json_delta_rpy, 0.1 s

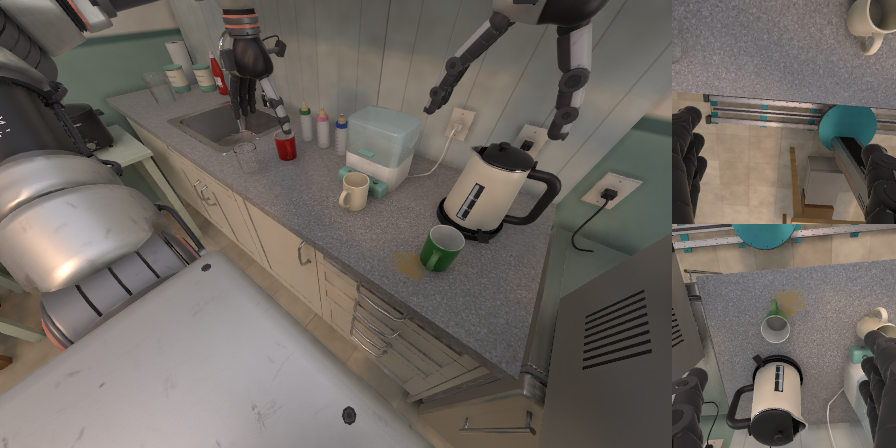R 477 84 385, 0 0 -100, 1 100 0, 126, tips 0 -74 145, 23 72 147, 0 72 147, -23 72 147. L 416 511 285, 0 0 -100, 0 -100 0, 126, tips 0 76 145, 23 -74 147, 0 -74 147, -23 -74 147. Base. Camera 111 49 498, 53 43 -73, 63 -78 0

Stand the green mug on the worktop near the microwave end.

{"right": {"position": {"x": 4.5, "y": -2.0, "z": -18.7}, "rotation": {"roll": 0.0, "pitch": -0.1, "yaw": -0.9}, "grip": 0.86, "thumb": {"thumb_x": 0.0, "thumb_y": 1.0, "thumb_z": 0.2}, "index": {"index_x": 0.0, "index_y": -1.2, "index_z": 0.1}, "middle": {"middle_x": 0.0, "middle_y": -1.2, "middle_z": 0.1}, "ring": {"ring_x": 0.0, "ring_y": -1.2, "ring_z": 0.1}}}
